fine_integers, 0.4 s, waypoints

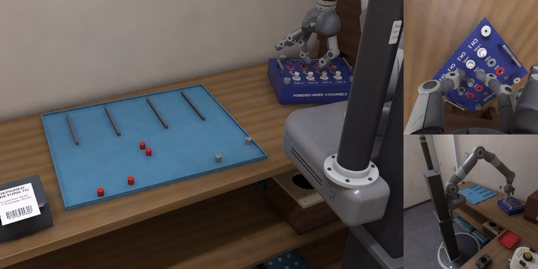R 625 -202 929, 5 3 -100, 90 43 5, 23, tips 0 -24 175, 30 125 157, 0 22 178, -30 123 159. Base. Camera -567 599 1549, 79 -28 -55, -33 -94 0
62540,-20214,92907,16692,26309,728,2295,0,-2412,17549,3034,12457,15702,0,2213,17798,-3034,12261,15895,0,0,0

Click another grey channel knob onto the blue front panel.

55088,-7536,92169,14716,27556,739,2511,0,-2543,17551,3034,12409,15749,0,2310,17802,-3034,12458,15705,-2,1,2
